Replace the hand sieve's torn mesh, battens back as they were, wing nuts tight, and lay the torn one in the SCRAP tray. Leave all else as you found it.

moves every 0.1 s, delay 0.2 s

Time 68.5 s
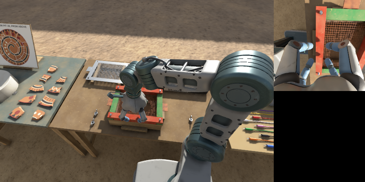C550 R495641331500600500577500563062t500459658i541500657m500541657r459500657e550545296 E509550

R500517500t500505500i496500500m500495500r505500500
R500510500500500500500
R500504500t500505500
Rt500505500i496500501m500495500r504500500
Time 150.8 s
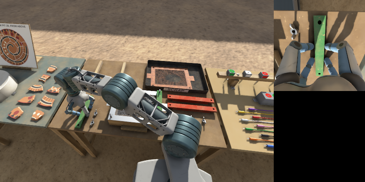C550 R420665353500600500437500577053t500464658i536500658m500536658r464500657e483584321 E509550

Rt500501500i499500500m500495500r500500501
Rt500505498i492500497m500492497r507500498
Rt500510496i484500494m500484494r515500494
Rt500515494i477500490m500478490r522500490
Ri479500491m500480491
hold
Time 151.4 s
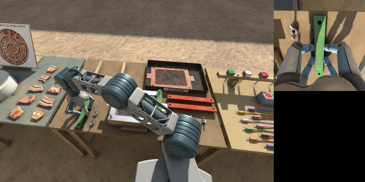C550 R420665353500600500437500578044t500469657i532500657m500531657r468500657e483584321 E509550

hold
R500485500e503498499
R500470500
R500460500
R500458500
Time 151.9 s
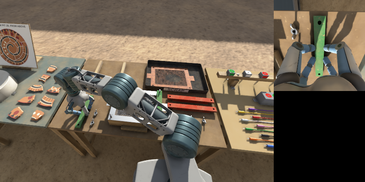C550 R420663353500600500437500578042t500470657i531500657m500530657r469500657e483583321 E509550

R501457500
R503458499
R514463497
R528471496
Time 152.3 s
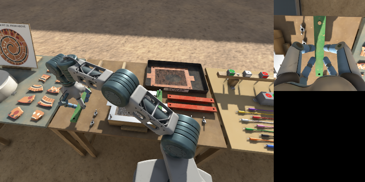C550 R420645353500600500437500577042t500470657i531500657m500530657r469500657e484577319 E509550

R544482494
R553491492e551478493
R555496491
R552497492
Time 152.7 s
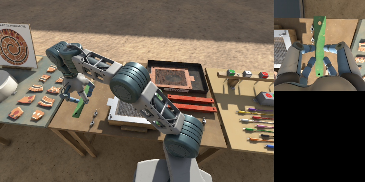C550 R431633351500600500437500578042t500470657i531500657m500530657r469500657e495568317 E509550

R541498493499501500500
R530498495
R517499497
R507500499
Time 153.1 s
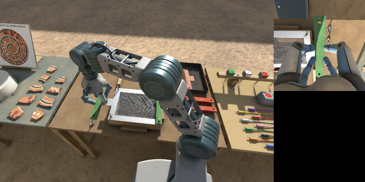C550 R453631348499600500438499578042t500470657i531500657m500530657r469500657e518559312 E509550

R501500500
R500500500500500499500
hold
R500500500
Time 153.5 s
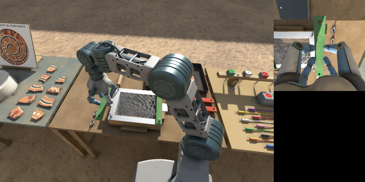C550 R457631347500600500438500578042t500470657i531500657m500530657r469500657e519559312 E509550

hold
hold
hold
R512505513
R522511525
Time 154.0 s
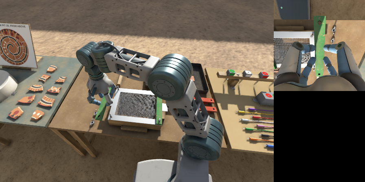C550 R457631347500600500438500578042t500470657i531500657m500530657r469500657e519559312 E509550

R524516526
R517518519500499500500
R509516510
R504512504
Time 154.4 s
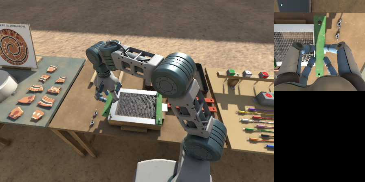C550 R463635355500600500438500578042t500470657i531500657m500530657r469500657e522559315 E509550

R501508500
R500506499
R500504499
R500502500
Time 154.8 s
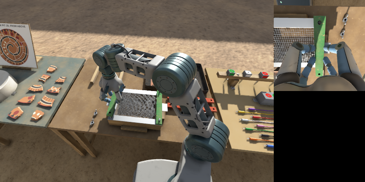C550 R466641358500600500437500578042t500470657i531500657m500530657r469500657e523561316 E509550

hold
hold
R500506500
R500512499
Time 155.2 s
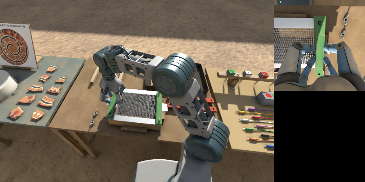C550 R466642358500600500437500578042t500470657i531500657m500530657r469500657e523561316 E509550

R500515499
R500513500t500509496i485499494m500485494r515499494
R501508500t500503499i495500498m500495498r505500498
R500504501t500499500i501500500m500501500r499500500
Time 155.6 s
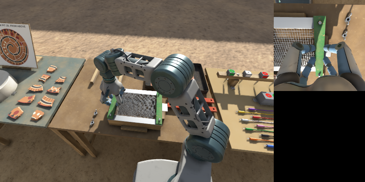C550 R466647357501600500437500578042t500470657i531500657m500530657r469500657e522562317 E509550

R500501500t500497500i503500500m500503500r497500500
Rt500495500i505500500m500505500r495500500
Rt500491500i508500500m500509500r491500500
Rt500492500i508500500m500508500r492500500
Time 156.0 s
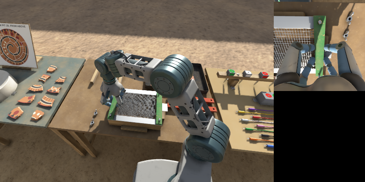C550 R466649358500600500437500578047t500467657i534500657m500533657r466500657e522562317 E509550

Rt500496500i504500500m500505500r496500500
R501497500m500501500
R501483500
R504468501500498501500
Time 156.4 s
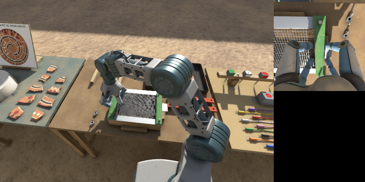C550 R466648357500600500437500578063t500459657i541500657m500541657r459500657e522562317 E509550

R518462503500492501500t500503500i493500499m500494499r506500499
R536467505500485500500t500499500i499500500m500499500r500500501
R551480507500480499500t500505499i492500498m500492498r508500498e537492490
R557493508500477499500t500500501i502500501m500502501r499500501e538493490
